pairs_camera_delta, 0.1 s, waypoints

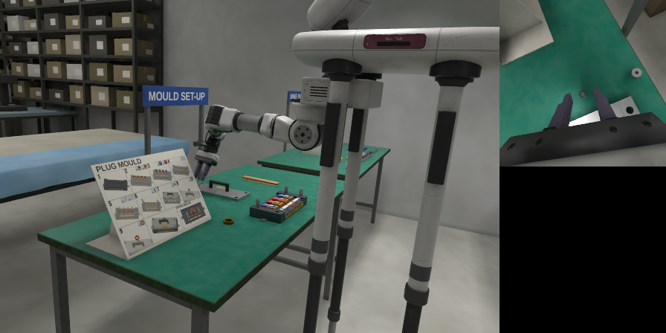R -237 49 1669, -37 91 -18, -76 -19 63, 40. Base. Camera 523, 6 -97 -22

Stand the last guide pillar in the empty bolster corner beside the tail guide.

position x=-2 y=+27 z=+1 | base forward=+0 left=+0 turn_left=+0.0
